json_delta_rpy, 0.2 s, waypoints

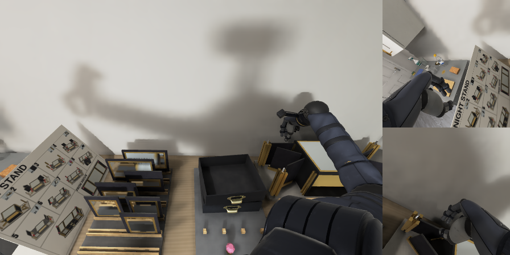R 278 -805 201, -1 -3 -100, 63 -77 2, 16, tips 15 31 125, 24 63 126, 7 62 125, -10 40 66, -21 39 60. L 703 126 379, 5 2 -100, -99 -10 -6, 17, tips 15 -31 125, 24 -63 126, 6 -63 126, -10 -40 66, -22 -39 59. Base. Head -43 35. Camera 115 -61 689, 60 -56 -57, -68 -73 0

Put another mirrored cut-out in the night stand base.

{"right": {"position": {"x": -6.6, "y": 16.3, "z": 24.4}, "rotation": {"roll": -0.7, "pitch": 0.0, "yaw": 0.5}, "thumb": {"thumb_x": -0.1, "thumb_y": -0.2, "thumb_z": 0.1}, "index": {"index_x": -0.2, "index_y": 1.1, "index_z": -0.1}, "middle": {"middle_x": -0.1, "middle_y": -0.1, "middle_z": 0.0}, "little": {"little_x": 0.0, "little_y": 0.1, "little_z": -0.1}}, "left": {"position": {"x": 0.1, "y": -0.5, "z": -0.3}, "rotation": {"roll": -0.1, "pitch": -0.1, "yaw": 0.0}, "thumb": {"thumb_x": 0.1, "thumb_y": -1.0, "thumb_z": 0.1}, "index": {"index_x": 0.0, "index_y": -0.1, "index_z": 0.0}, "middle": {"middle_x": 0.0, "middle_y": -0.5, "middle_z": 0.0}, "ring": {"ring_x": 0.0, "ring_y": 0.0, "ring_z": -0.1}, "little": {"little_x": 0.2, "little_y": 0.0, "little_z": 0.1}}, "head": {"pan": 0.3, "tilt": 0.1}}
